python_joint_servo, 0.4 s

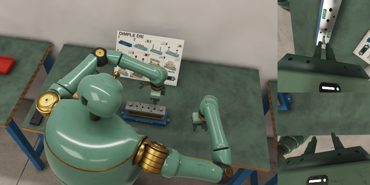R joints 41 57 -30 115 126 -143 -115, 405 -343 171, 0 0 -100, 51 -86 0, 49. L joints 104 -3 -108 77 130 -89 31, 445 -69 184, 0 1 -100, 95 31 0, 15. Torso joints 390. Base. Camera -340 -391 1352, 54 29 -79, 48 -88 0
right.servo_j([0.713, 0.997, -0.517, 2.009, 2.200, -2.492, -2.002])
right.gripper.move(0.049)
left.servo_j([1.819, -0.056, -1.882, 1.351, 2.271, -1.557, 0.549])
left.gripper.move(0.015)
torso.move(0.390)
base.move(0.000, 0.000, 0.000)

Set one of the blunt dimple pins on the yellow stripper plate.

right.servo_j([0.712, 0.997, -0.516, 2.009, 2.200, -2.492, -2.003])
left.servo_j([1.808, -0.055, -1.886, 1.351, 2.254, -1.546, 0.546])
left.gripper.move(0.000)
base.move(0.000, 0.000, -0.001)
